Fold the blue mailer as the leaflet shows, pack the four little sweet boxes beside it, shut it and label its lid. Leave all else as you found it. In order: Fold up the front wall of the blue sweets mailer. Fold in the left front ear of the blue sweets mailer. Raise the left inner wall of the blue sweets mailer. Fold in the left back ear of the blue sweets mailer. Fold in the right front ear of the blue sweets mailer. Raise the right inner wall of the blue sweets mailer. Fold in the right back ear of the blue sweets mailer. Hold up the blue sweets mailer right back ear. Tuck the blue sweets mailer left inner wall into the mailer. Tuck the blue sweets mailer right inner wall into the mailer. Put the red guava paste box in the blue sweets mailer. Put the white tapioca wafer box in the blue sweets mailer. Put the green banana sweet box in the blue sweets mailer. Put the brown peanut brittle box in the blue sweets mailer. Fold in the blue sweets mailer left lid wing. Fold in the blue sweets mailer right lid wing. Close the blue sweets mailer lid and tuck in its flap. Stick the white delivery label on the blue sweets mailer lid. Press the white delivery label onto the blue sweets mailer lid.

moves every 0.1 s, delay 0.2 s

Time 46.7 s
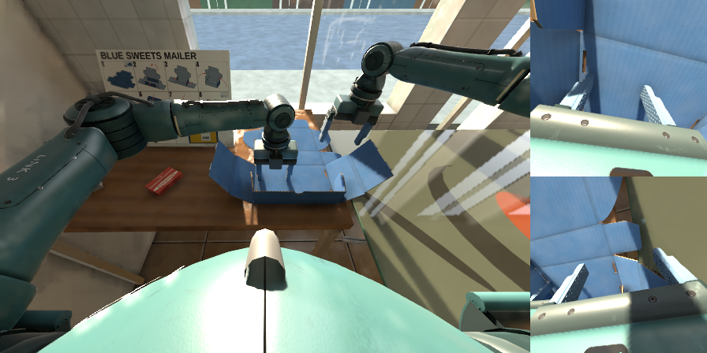C548 R557588361491600500600509499109e605528301 L509603342500600501600500499074e439542315 E500549

R500532500500500501500
R500522500500500503500
R500511501
hold
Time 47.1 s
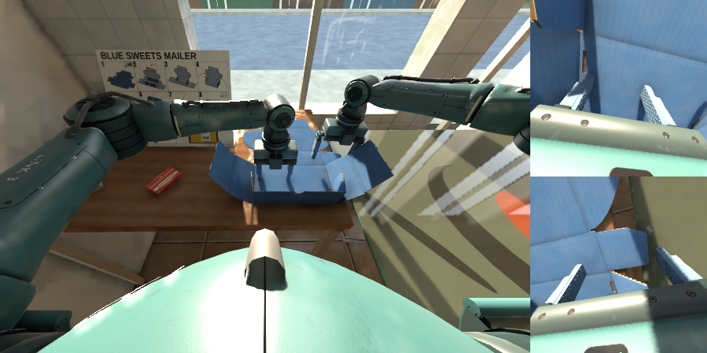C548 R556603361492600500600508499109e604533302 L509603342500600501600500499074e439542315 E500549

hold
hold
R495501502
R491501502500499500500
R491501502
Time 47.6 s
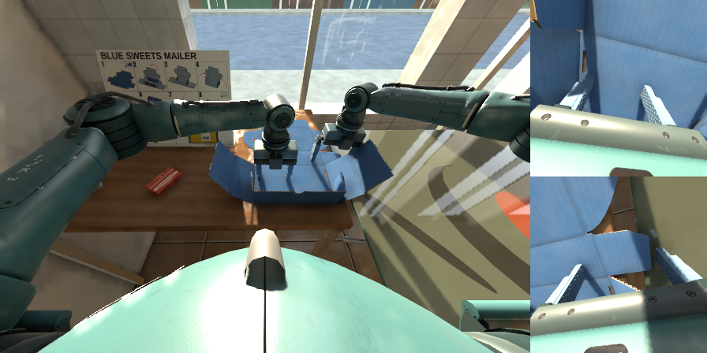C548 R556604361490600500600510499109e604534302 L509603342500600501600500499074e439542315 E500549

R494500502
R495497501500500499500
R494492501500500498500
R493488501
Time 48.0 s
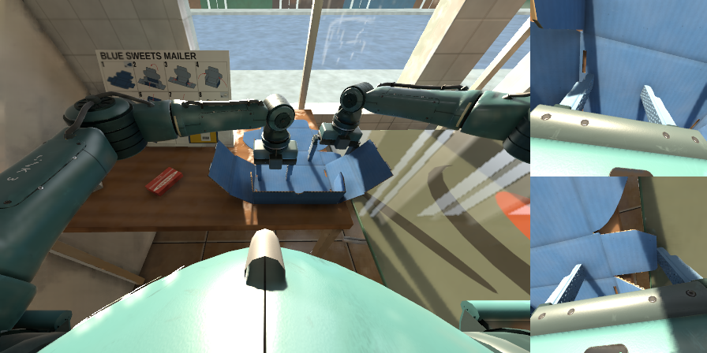C548 R554604361491600500600509500110e602533303 L509603342500600501600500499074e438542315 E500549

R491484501
R489483501500499501500
R489485501
R502496501
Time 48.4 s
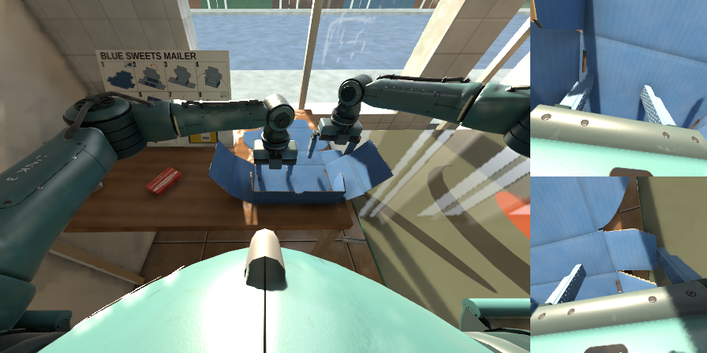C548 R553598361494600500600506500110e601530304 L509603342500600501600500500074e438542315 E500549

R516509501e510503494
R516520501e508505495
R505523501
R494517500
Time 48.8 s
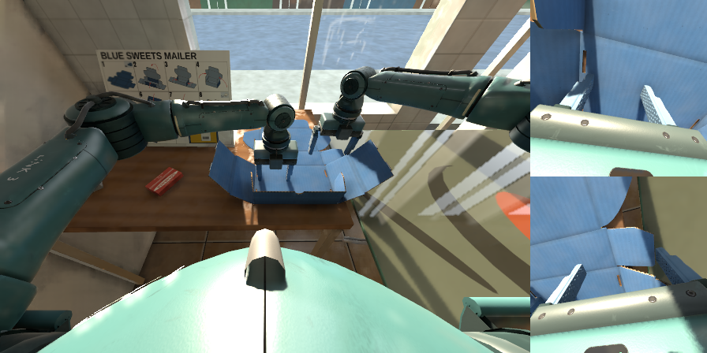C548 R555598361494600500600506500109e603531302 L509603342500600501600500499074e439542315 E500549

R490506501
R491494501500500502500
R495486501500500505500
R492480501500500507500
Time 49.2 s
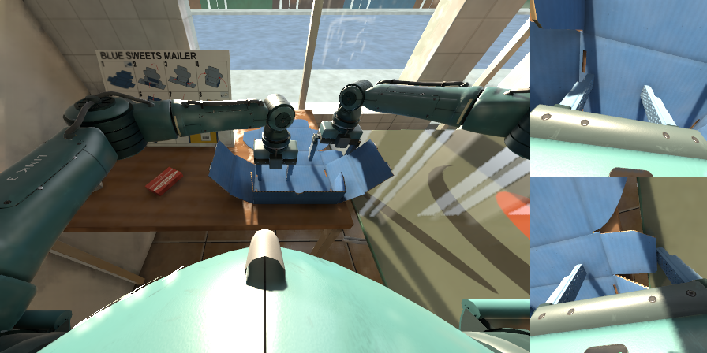C548 R554603361494600500600506500110e602532303 L509602342500600501600500499074e439542315 E500549

R490479501500500508486
R488482501500500508500
R486488501500500507477
R484495501499500505500
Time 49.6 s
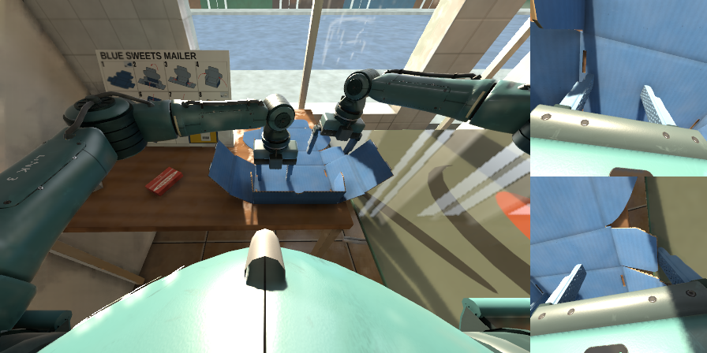C548 R551594361484599500599516500101e604531302 L509602342500600501600500500074e438542315 E500549

R482501501499500502481
R483503501
R484503501500500500480
R485505501e491497505
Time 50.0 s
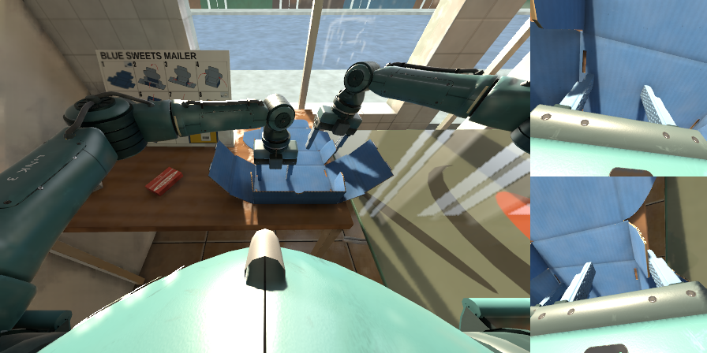C548 R544592361479598500598521500069e601531303 L509602342500600501600500499074e439542315 E500549

R484508501500500500485
R486513501500500499500
R488518501500500497500
R492520501500500495500
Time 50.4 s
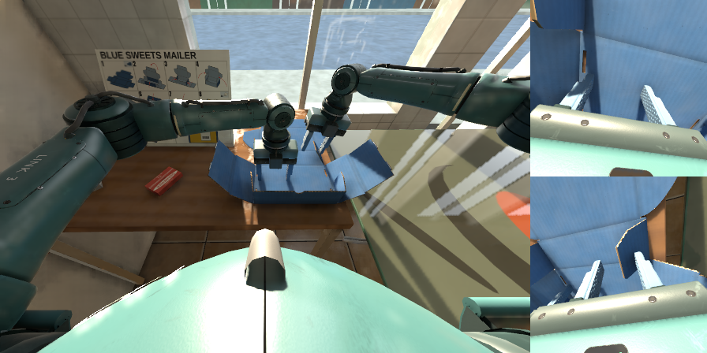C548 R537594361480598500598520500045e597531306 L509602342500600501600500499074e439541315 E500549

R494518501500500496500
R497511501500500498500
hold
hold
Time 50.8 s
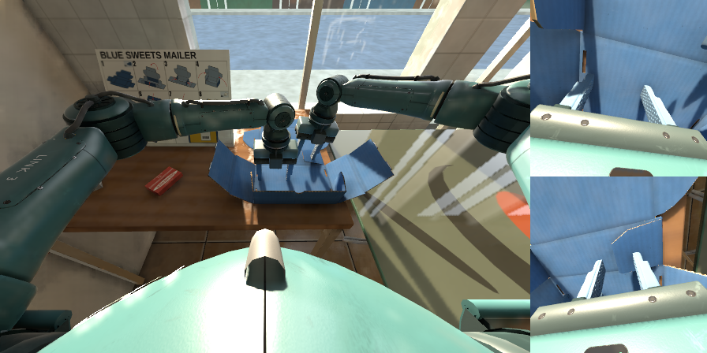C548 R534601361485599500599515500045e593532308 L509602342500600501600500499074e439541315 E500549

R500502501
R506491501
R515480502500500499483
R531481509500500492500
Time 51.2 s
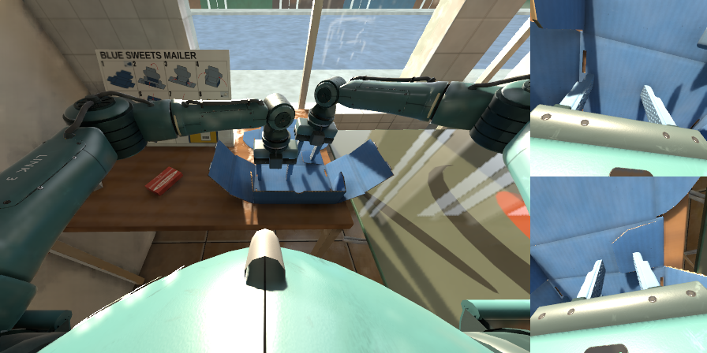C548 R535600361486599500599514500045e593532308 L509602342500600501600500499074e439541315 E500549

R541491514499500487474
R534496511499500490500e499491500
R520497505
R508498502500500499500
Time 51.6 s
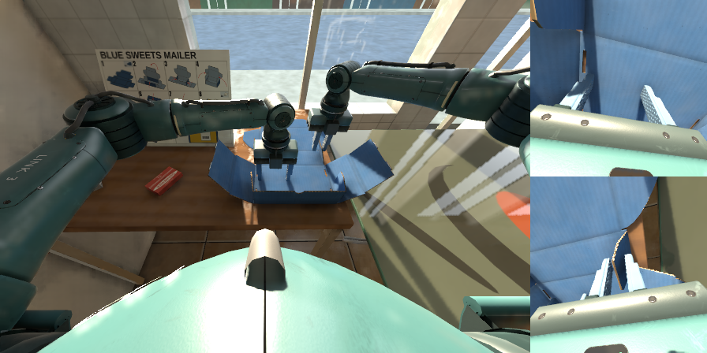C548 R548594365499600500600501500013e595528307 L509602342500600501600500499074e439542315 E500549

hold
R500501501
hold
hold
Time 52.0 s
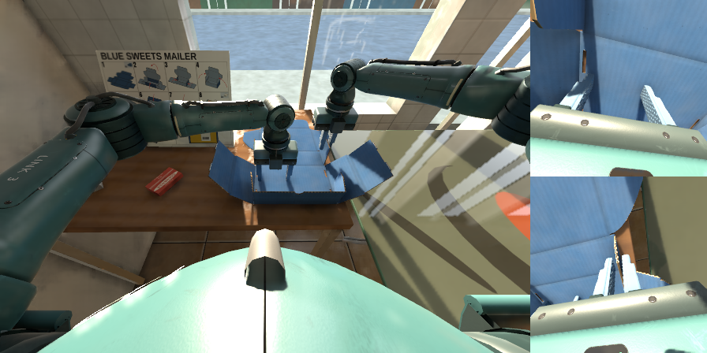C548 R550594365499600500600501500013e595528306 L509603342500600501600500499074e439542315 E500549

R500501501500500500496
hold
R500501501500500500497
hold
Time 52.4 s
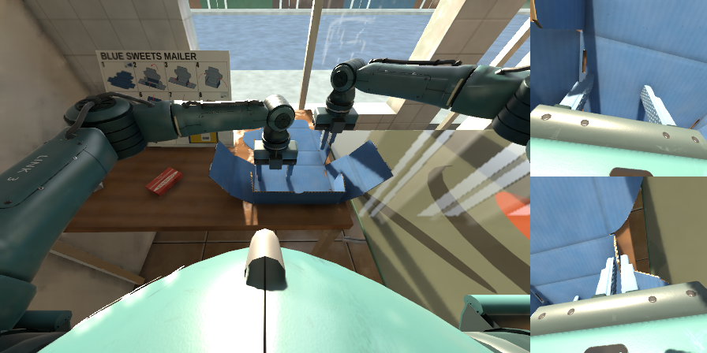C548 R550594365500600500600500500009e595528306 L509603342500600501600500499074e439542315 E500549

R500501500500500500497
R500498497503500500500
R500495492506500500500
R500493486508500500505
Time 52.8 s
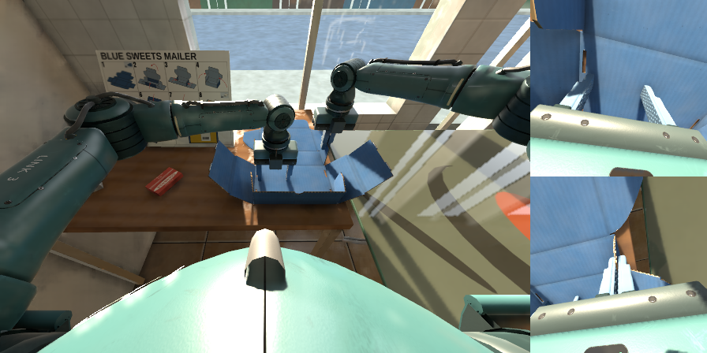C548 R550593365500600502600500500002e597527306 L509603342500600501600500499074e439542315 E500549

R499492482508499500500
R498493479509498501500
R498497477509498501505
R497501475509498501500
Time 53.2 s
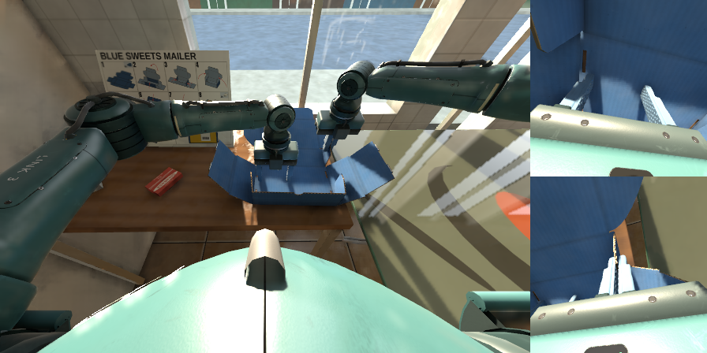C548 R551591359501598518600500499003e605524299 L509603341500600500600500498074e439542315 E500549

R497507474508498500500
R497515474506498500500e513501488
R497522474505498500500
R497528476502498501500
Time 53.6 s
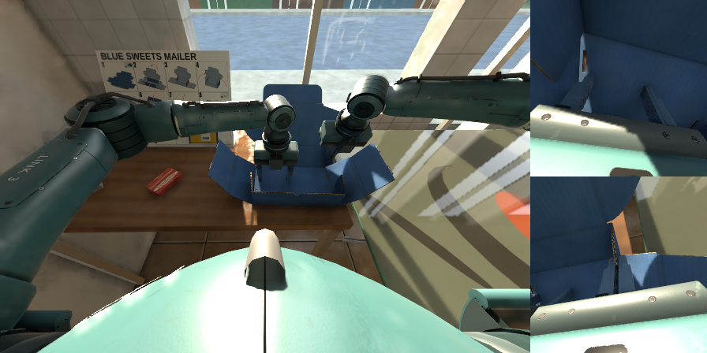C548 R551591350501594535600500498003e613524293 L509603342500600500600500498074e439542316 E500549

R497531481499497501500
R497526488
hold
hold
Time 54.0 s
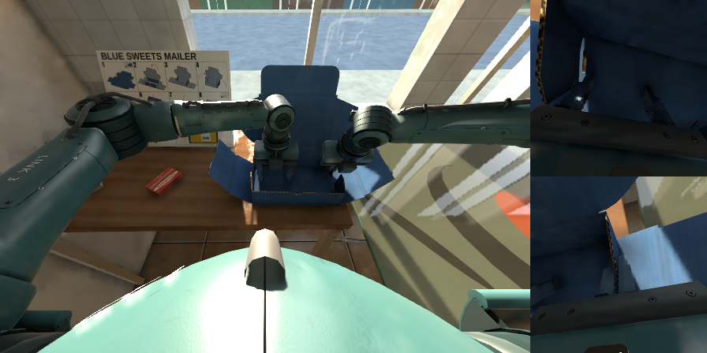C548 R551598343501592540600500499003e616527291 L509603342500600501600500498074e439542316 E500549

hold
hold
L499502501
L500490499499497500486
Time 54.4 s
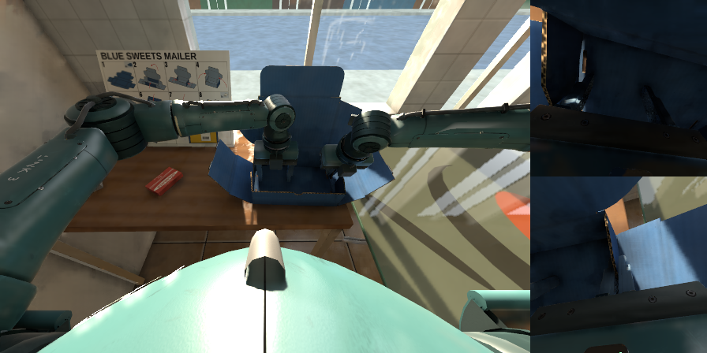C548 R551598342501592538600500499003e616527291 L509603342500600501600500498074e439542316 E500549

L501473495
L501459489
L501458482
R500506500499500500500 L500463476
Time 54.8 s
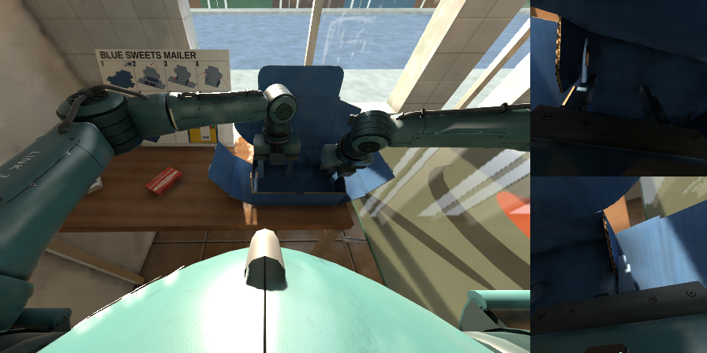C548 R550599342500593538600500500003e616527291 L509592339500600500600500500060e438537315 E500549

L500473467e493481498
L500483461e493485498
L500493456e496494499
L500502456
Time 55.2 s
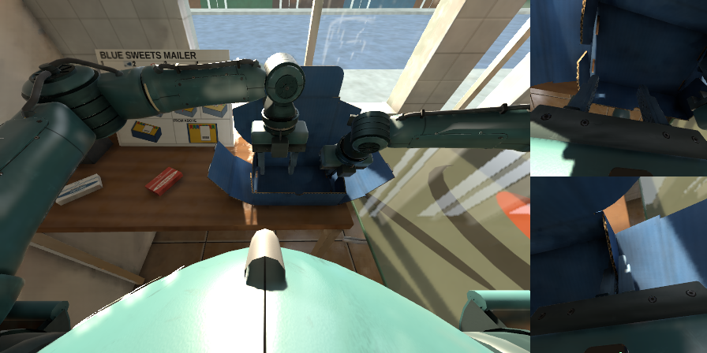C548 R550599342500592538600500500003e616527291 L509580325500600500600500500060e435529314 E500549

L500518468
L500528485
L500523506
L500510520
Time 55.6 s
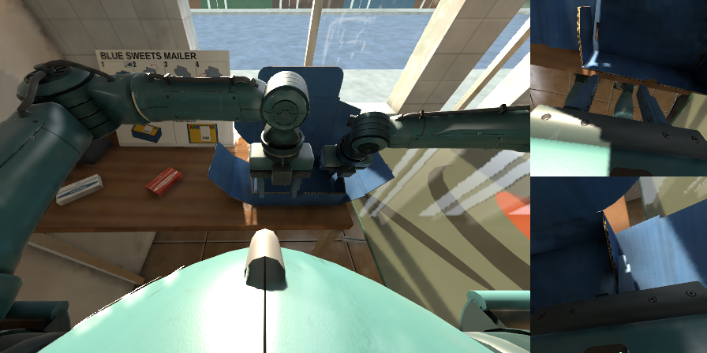C548 R550599342500592538600500500002e616527291 L509586312500600500600500500060e434533315 E500549

L499501517
L497494506
L492477501
L486463501
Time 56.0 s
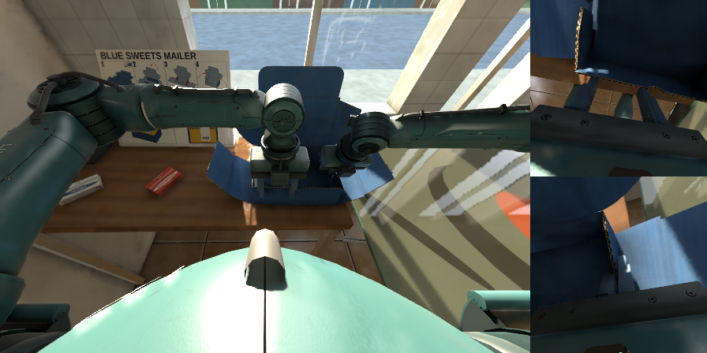C548 R550599342500592538600500500003e616527291 L509587317500600500600500500060e433534315 E500549

L477466511502500497500
L469478522502500493500
L464485527502500491500e453499485
L464486528502501491500
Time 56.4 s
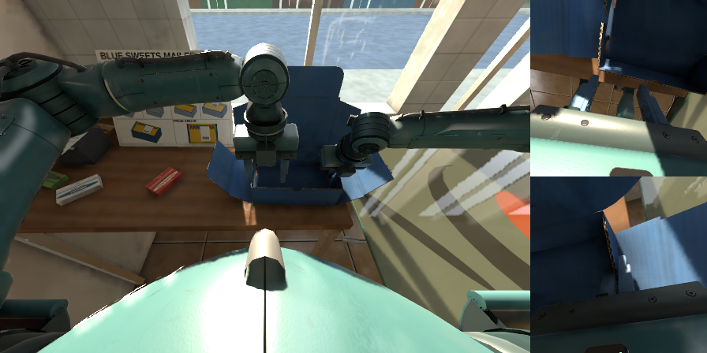C548 R550599342500592538600500500002e616527291 L500574321505600502600495500060e422529312 E500549

L464485528503501491500
L463486527502500490500
L462490523501500490500
L461496518499500489500
